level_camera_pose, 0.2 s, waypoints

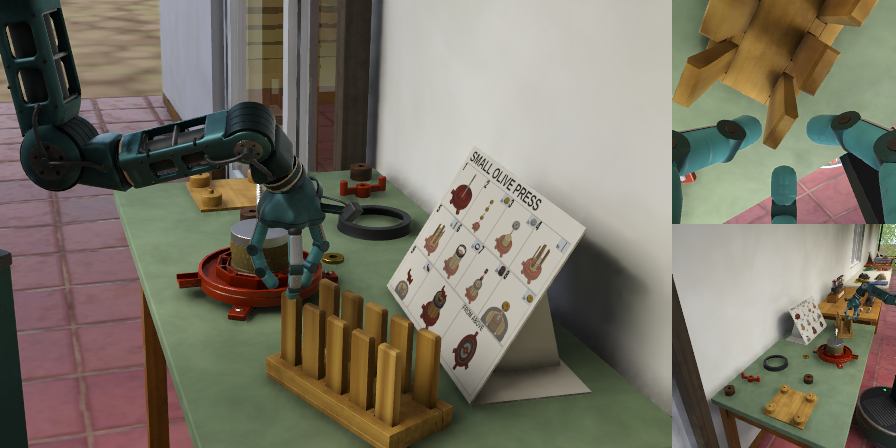R -52 562 1270, 0 100 -1, -76 -1 -65, 36, tips 0 -26 152, 23 13 152, -23 13 152. Base. Camera 723, 1 35 94, 100 -3 0
R487641567500600499424499435036t500500500i500500500m500500500 B500500500

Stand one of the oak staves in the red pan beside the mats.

R486645567500600500424500436036m499500500
